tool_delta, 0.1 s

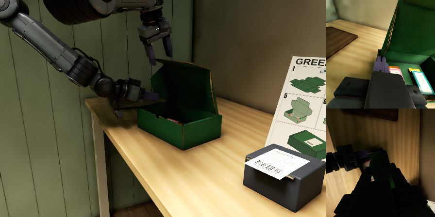R -8 66 868, 19 90 38, 81 -37 45, 58. L -34 216 915, 80 31 52, 54 0 -84, 2. Base. Camera 322, 0 28 96, 100 0 0

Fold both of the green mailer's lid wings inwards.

R493493482499501501503 L500500500500500500498
